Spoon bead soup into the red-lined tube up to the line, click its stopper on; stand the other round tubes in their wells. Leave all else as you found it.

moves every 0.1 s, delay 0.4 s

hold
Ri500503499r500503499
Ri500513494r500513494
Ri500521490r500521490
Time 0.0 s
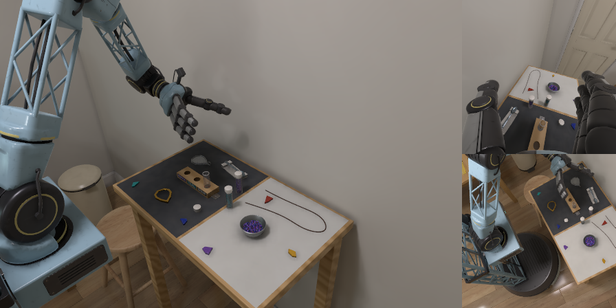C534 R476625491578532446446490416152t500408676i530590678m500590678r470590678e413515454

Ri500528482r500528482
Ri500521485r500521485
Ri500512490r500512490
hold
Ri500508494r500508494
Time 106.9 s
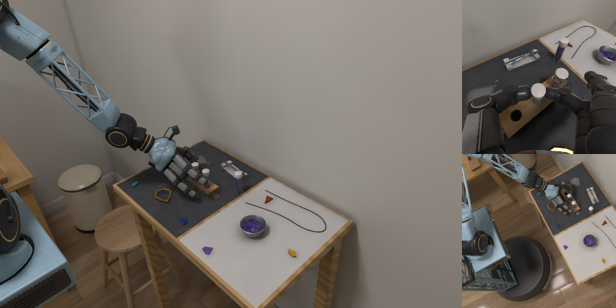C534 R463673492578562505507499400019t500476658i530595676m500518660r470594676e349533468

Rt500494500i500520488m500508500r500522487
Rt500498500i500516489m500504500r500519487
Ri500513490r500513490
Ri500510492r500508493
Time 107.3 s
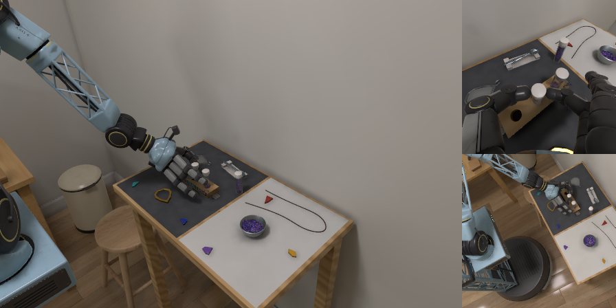C534 R463673492578562505507499400027t500472658i530599675m500523660r470599674e349533468

Ri500507494r500505496
hold
hold
Ri500501499
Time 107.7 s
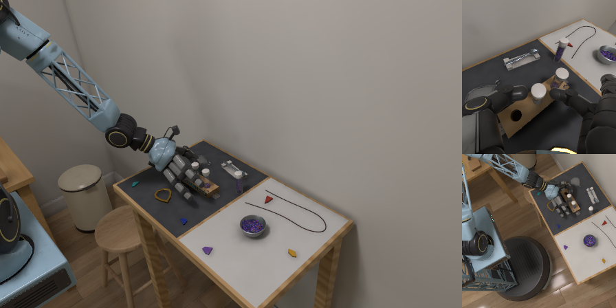C534 R463673492578562505507499400037t500469657i530619662m500529660r470621660e349533468

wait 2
R496496499
R492491499
R485482499
R484475497500499500500
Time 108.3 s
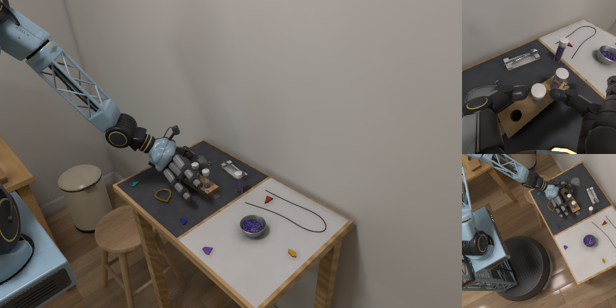C534 R463673492578562505507499400037t500469658i530624657m500529660r470624657e349533468

R496471493500495500500
R514471486500491500500
R526479484500490500500
R527488485501491500500
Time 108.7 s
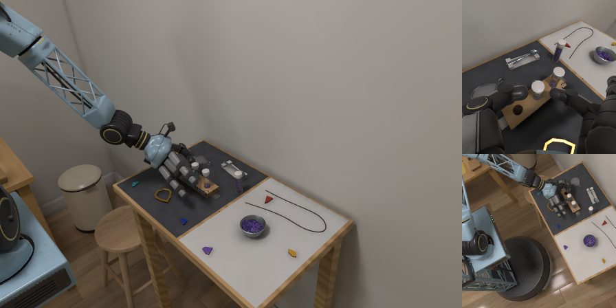C534 R459668492578562505507499400037t500469658i530624657m500529660r470624657e347530465

R525495488501491500500e536488485
R525498488501491500500
R524499488500492500500
R523501488501492500500
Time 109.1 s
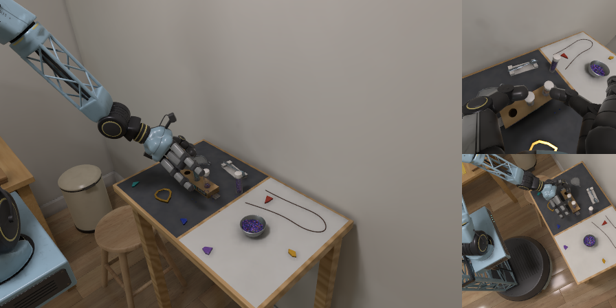C534 R464658487577562514519499402037t500469658i530624657m500529660r470624657e352519452

R522503489501492500500
R523504488501492500500
R519503491500493500500
R513503493500495500500
